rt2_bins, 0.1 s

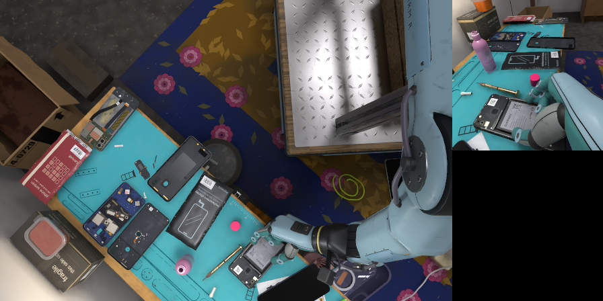R 470 516 24, 48 48 -74, 69 -72 -1, 29, tips 15 16 124, 15 78 125, 6 43 74, -10 40 66, -21 39 60. Camera 541 384 892, 1 -13 -99, -100 5 -2

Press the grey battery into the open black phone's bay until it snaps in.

0 128 128 129 128 127 129 178 128 128 128 128 128 128 128 128 128 128 128 128 128 128 128
